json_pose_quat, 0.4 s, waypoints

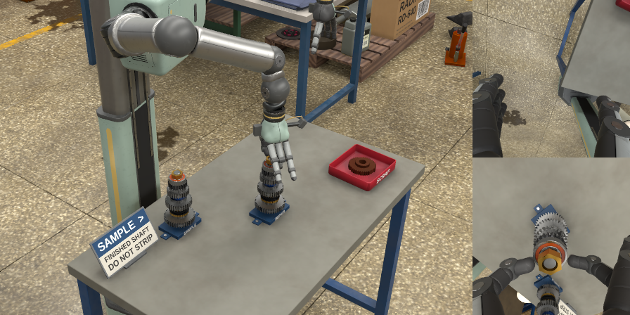R 528 -225 1003, -1 0 -100, 71 -70 -1, 41, tips 0 -30 128, 23 100 132, 0 28 130, -23 102 129. L 452 402 1106, -1 0 -100, 0 -100 0, 126, tips 0 76 145, 23 -74 147, 0 -74 147, -23 -74 147. Base. Camera 1087 -1655 2048, -35 75 -56, 91 43 0
{"right": {"position": [0.528, -0.225, 1.003], "rotation": [0.002, -0.922, -0.388, 0.005], "gripper": 0.041, "thumb": [0.000, -0.030, 0.128], "index": [0.023, 0.100, 0.132], "middle": [0.000, 0.028, 0.130], "ring": [-0.023, 0.102, 0.129]}, "left": {"position": [0.452, 0.402, 1.106], "rotation": [0.000, -1.000, 0.000, 0.003], "gripper": 0.126, "thumb": [0.000, 0.076, 0.145], "index": [0.023, -0.074, 0.147], "middle": [0.000, -0.074, 0.147], "ring": [-0.023, -0.074, 0.147]}, "base": [0.000, 0.000, 0.000]}

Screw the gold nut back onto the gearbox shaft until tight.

{"right": {"position": [0.527, -0.225, 1.003], "rotation": [0.001, -0.924, -0.382, 0.002], "gripper": 0.020, "thumb": [0.000, -0.022, 0.128], "index": [0.023, 0.103, 0.129], "middle": [0.000, 0.020, 0.130]}}
